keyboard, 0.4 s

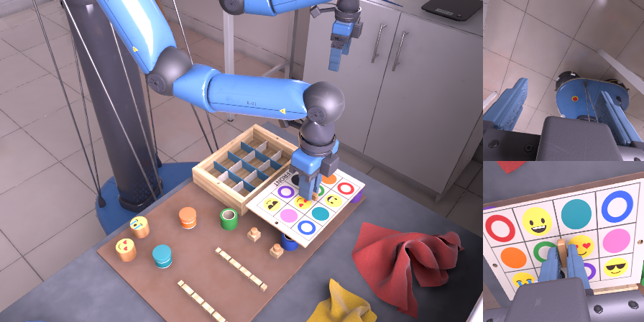R 142 659 604, 0 100 0, -67 0 -74, 14. L 287 635 1106, 0 100 0, -43 0 -90, 94. Base. Camera 1490, 0 69 72, 100 0 0

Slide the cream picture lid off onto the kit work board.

R> r3 x14
